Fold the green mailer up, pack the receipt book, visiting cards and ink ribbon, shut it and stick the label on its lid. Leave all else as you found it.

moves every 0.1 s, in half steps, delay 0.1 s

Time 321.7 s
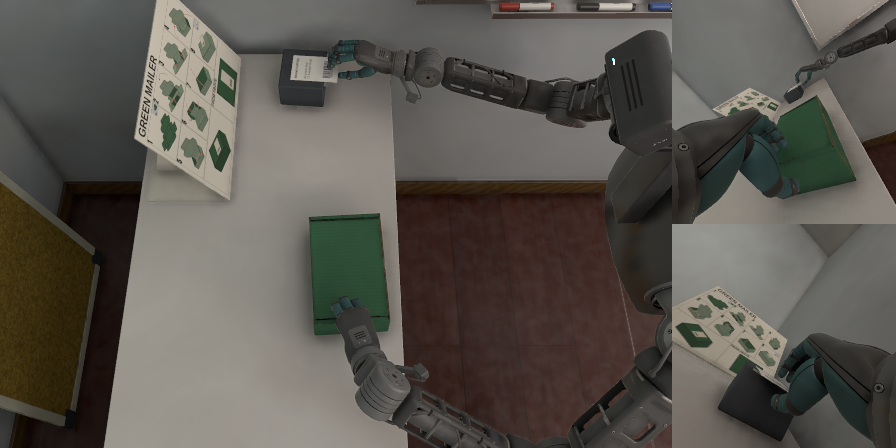C563 R501818518419557512443418508027t515526624i521568625m504568625r487569622e642823494 L510814355488593535530537412050t515485624i521421625m504421625r487420622e600804284

hold
hold
hold
Rt500505500i500495500m500496500r500495500
hold
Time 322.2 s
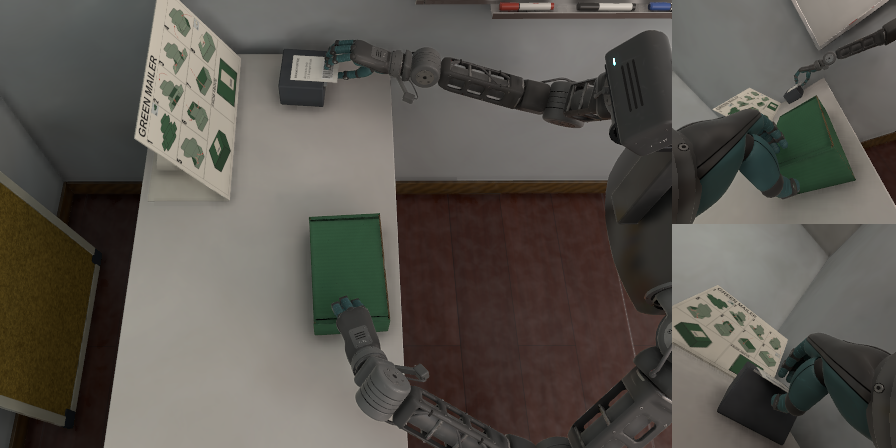C563 R500818518419557512443418508027t515526624i521568625m504568625r487569622e640823494 L510814354488593535530537412050t515485624i521421625m504421625r487420622e600804284

Rt500505500i500495500m500495500r500495500
Rt500504500i500495500m500495500r500495500
Rt500503500i500495500m500495500r500495500
Rt500504500i500495500m500495500r500494500
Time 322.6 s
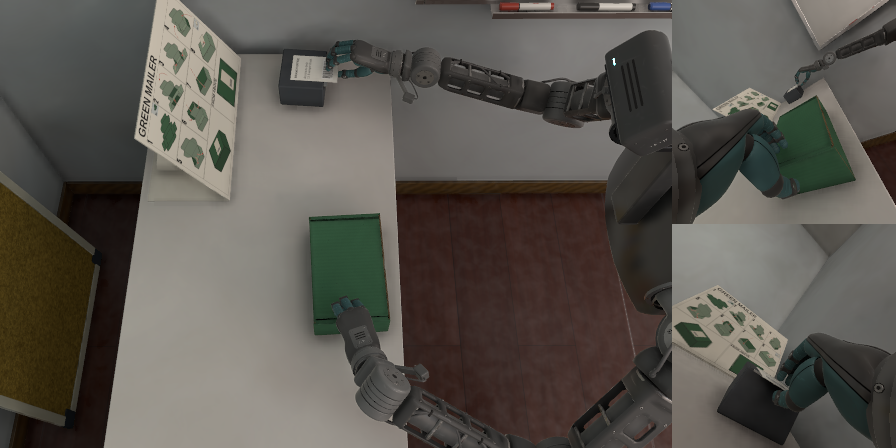C563 R500818518419557512443418508014t516532624i521561625m504562625r487562622e640823494 L510814354488593535530537412050t515485624i521421625m504421625r487420622e600804284

Rt499504500i500495500m500495500r500494500
Rt499504500i500495500m500495500r500494500
Rt500504500i500494500m500495500r500494500
Rt500505500i500498500m500495500
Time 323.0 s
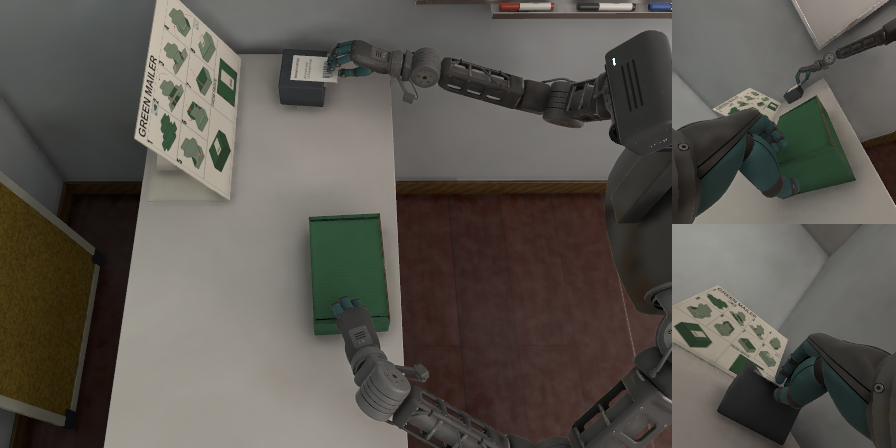C563 R500818518419557512443418508004t515536625i521556626m504556625r487555622e640823494 L510814355488593535530537412050t515485624i521421625m504421625r487420622e600804284

R500502500t500503499i500497499m500499499r501496500
Rt501509496i500495497m500498498
Rt502514494i500492496m500497497r501497499
Ri499492497m500496498r500496498
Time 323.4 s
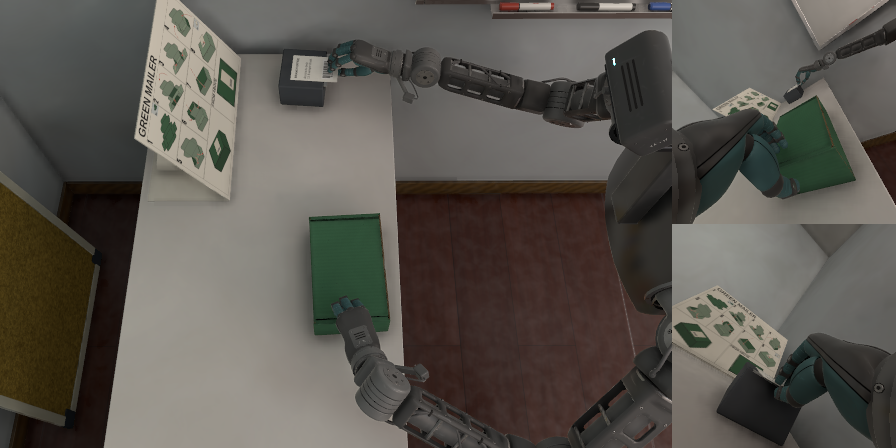C563 R500817518419557512444418508001t515538624i521554625m504555625r488552622e640823494 L510814355488593535530537412050t515485624i521421625m504421625r487420622e600804284

Rt501511496
Rt501510497
hold
hold
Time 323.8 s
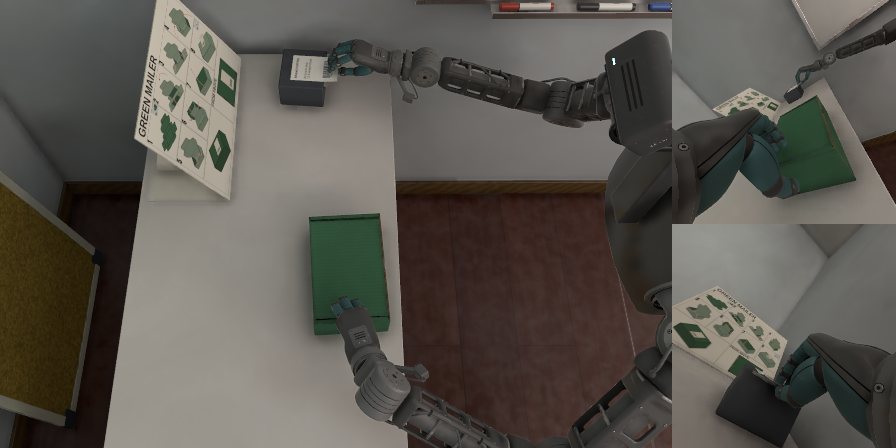C563 R500817518419557512444418508000t515539623i520553625m504554625r487552622e640823495 L510814355488593535530537412050t515485624i521421625m504421625r487420622e600804284

R506484500
R514458499
R523428499t501510496i500492497m500497499r501495498
R534412495i500492497m500496499r501499500
